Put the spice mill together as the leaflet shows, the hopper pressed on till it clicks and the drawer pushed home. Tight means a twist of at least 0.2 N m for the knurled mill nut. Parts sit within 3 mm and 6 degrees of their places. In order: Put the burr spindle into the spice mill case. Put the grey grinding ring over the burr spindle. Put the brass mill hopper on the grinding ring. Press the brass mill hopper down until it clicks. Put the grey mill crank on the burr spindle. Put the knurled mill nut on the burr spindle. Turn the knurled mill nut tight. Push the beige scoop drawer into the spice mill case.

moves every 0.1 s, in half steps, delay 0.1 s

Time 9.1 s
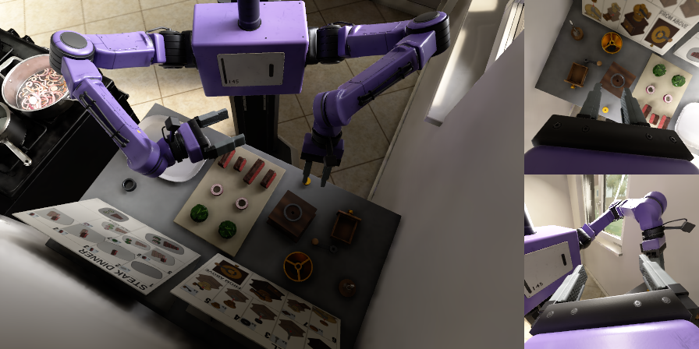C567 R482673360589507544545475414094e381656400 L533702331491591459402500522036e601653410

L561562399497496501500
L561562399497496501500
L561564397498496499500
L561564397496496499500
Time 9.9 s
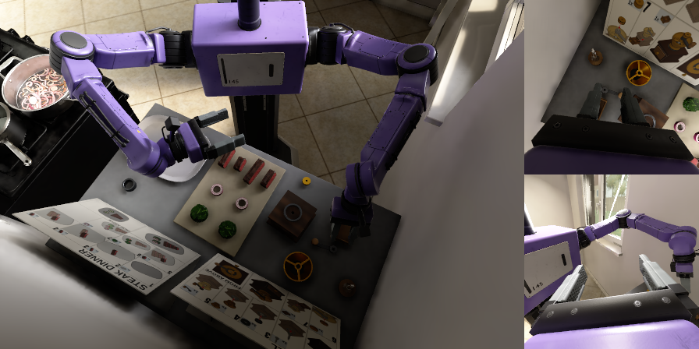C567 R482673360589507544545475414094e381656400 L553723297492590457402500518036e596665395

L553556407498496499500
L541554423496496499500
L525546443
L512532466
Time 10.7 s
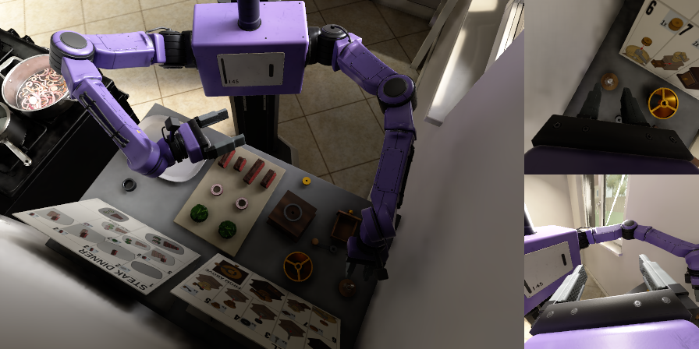C567 R482673360589507544545475414094e381656400 L563737278494590456401500515036e586677383

hold
hold
L500522494
L500546487499500502500
L499564480
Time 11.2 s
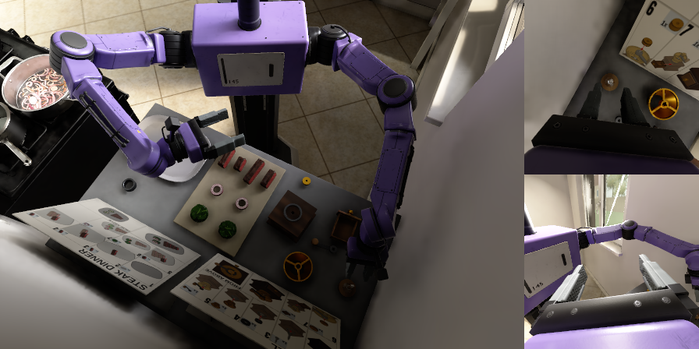C567 R482673360589507544545475414094e381656400 L563738277494589456401500515036e586677383

L497568473
L496564471
L495560473
L496548477500500500500
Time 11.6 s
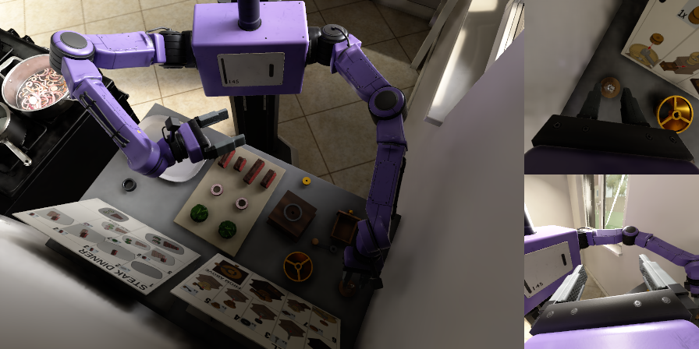C567 R482673360589507544545475414094e381656400 L562749273493589456401500515036e582684379

L498536482
L500522489
hold
hold
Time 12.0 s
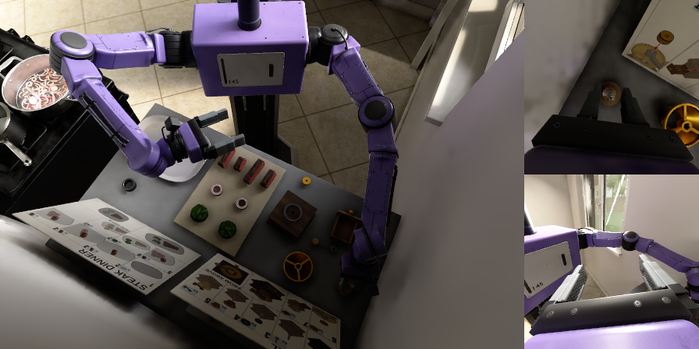C567 R482673360589507544545475414094e381656400 L562755270493590456401499515036e577690376

hold
L499500502500500500464
hold
hold
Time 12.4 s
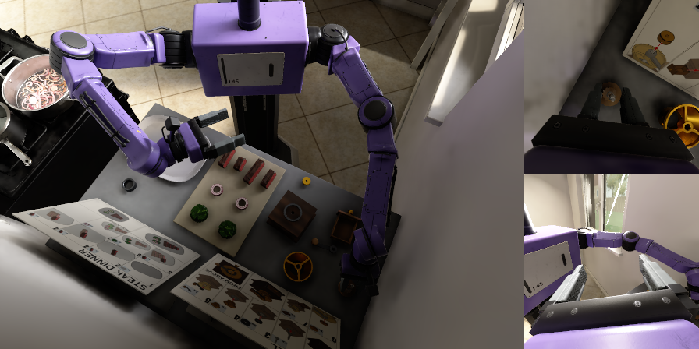C567 R482673360589507544545475414094e381656400 L562755270493589456401500515019e576690376

hold
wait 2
L495466507
L487436517500502500500
L471418538500510500500
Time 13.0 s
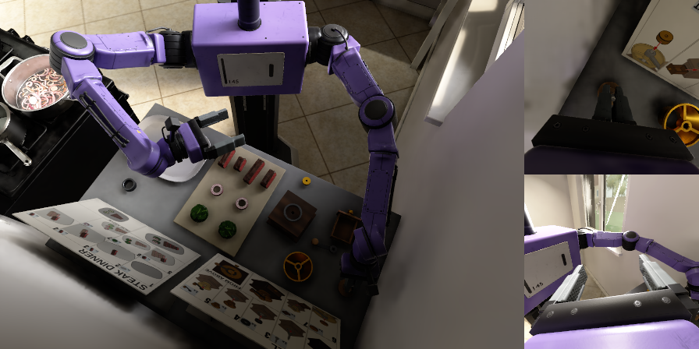C567 R482674360589507544545475414094e381656400 L561753271493589456401499515009e577690376

L455426560500522500500
L436442583500530500500
L424456598500536500500
L416466608502538501500
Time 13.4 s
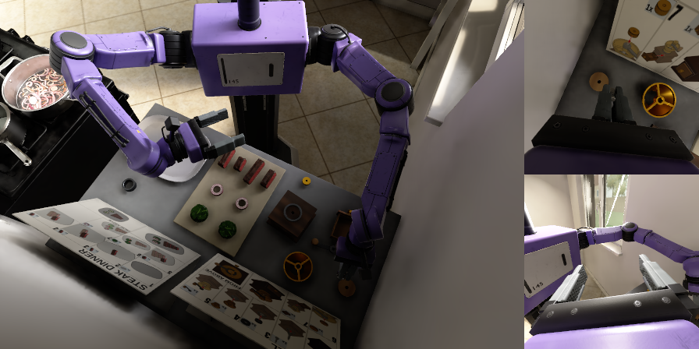C567 R482673360589507544545475414094e381656400 L554742280488589456403500526009e585680382

L415470611502540501500
L414470613502540501500
L413470615502540501500
L411470614502540501500
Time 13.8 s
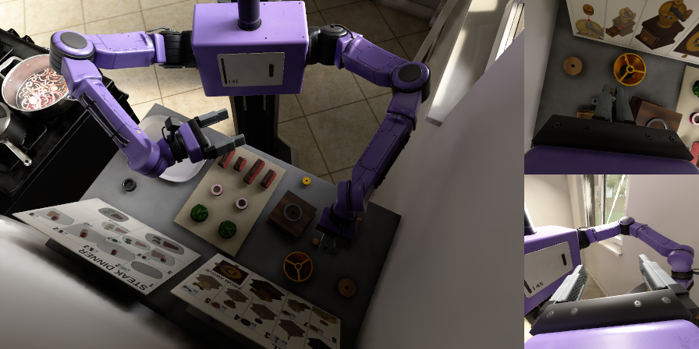C567 R482673360589507544545475414094e381656400 L540736298479589460411500546009e594673390

L412470613502540501500
L415470610502540501500
L422476602502536501500
L442498577502528501500
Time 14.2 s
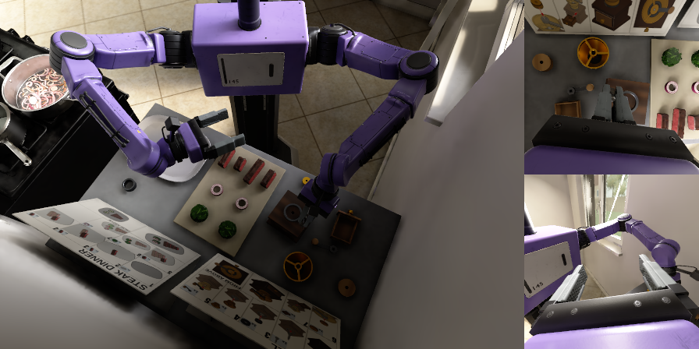C567 R482673360589507544545475414094e381656400 L526732317471589466424500565009e599670396

L462522550
L483528524
L493520508500502500500
L499506502
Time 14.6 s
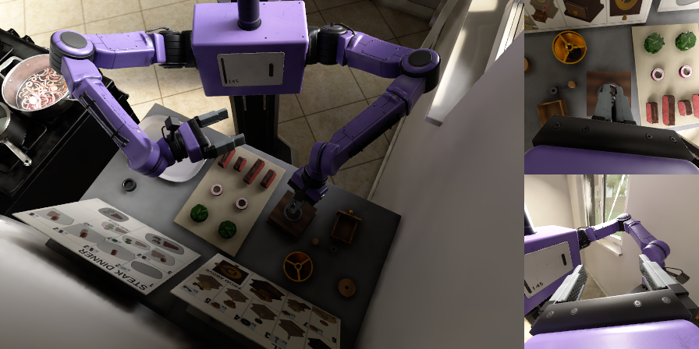C567 R482673360589507544545475414094e381656400 L520734325468589469430499571009e600669397

hold
hold
hold
hold
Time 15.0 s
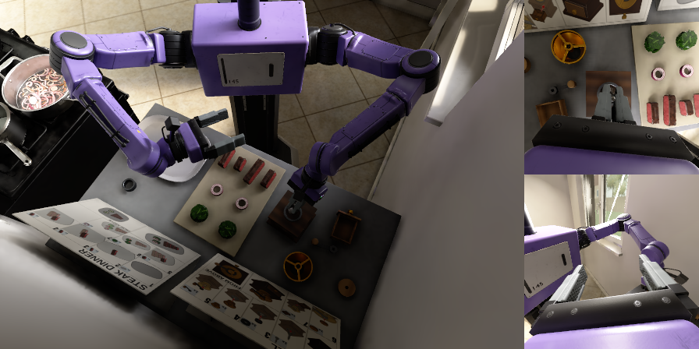C567 R482673360589507544545475414094e381656400 L520734325468589469430500572009e600670397

L500500500
L500504500
L501508503
L501512504
L501514504500502500500
L501514503
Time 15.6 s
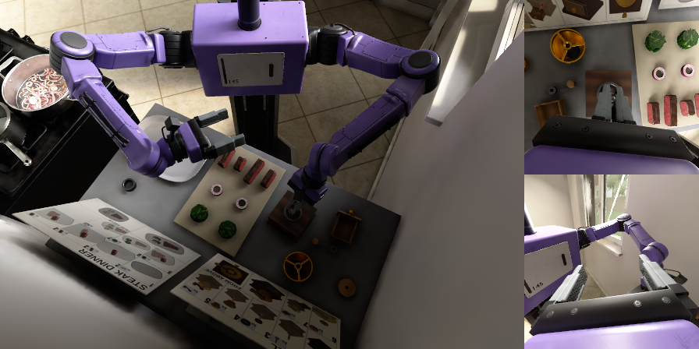C567 R482673360589507544545475414094e381656400 L520736325468589469430500572009e600670397

L502514501
L500514500
L500514500
L499514502
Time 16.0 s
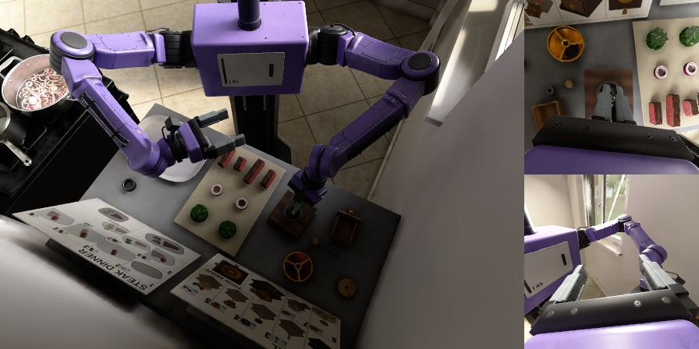C567 R482673360589507544545475414094e381656400 L521738326468589469431500572009e600671396

L500514500
L500514500
L500512500
L500510500
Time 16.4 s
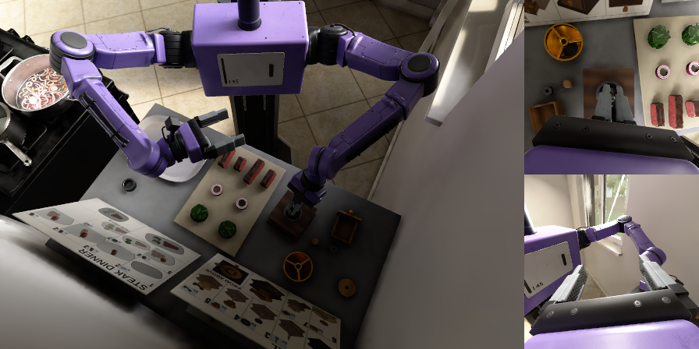C567 R482673360589507544545475414094e381656400 L520741326468589469431500572009e600672396

hold
hold
hold
L499502502502500501527
hold
